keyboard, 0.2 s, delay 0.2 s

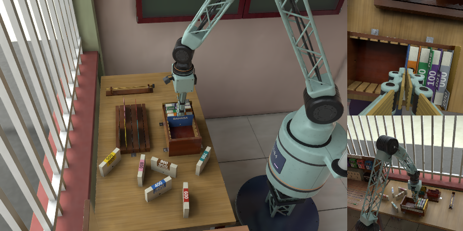R 58 1012 1090, 0 100 0, -14 0 99, 1. Base. Camera 1156, 2 69 72, 100 -2 0

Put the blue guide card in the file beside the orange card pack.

> r3 z40
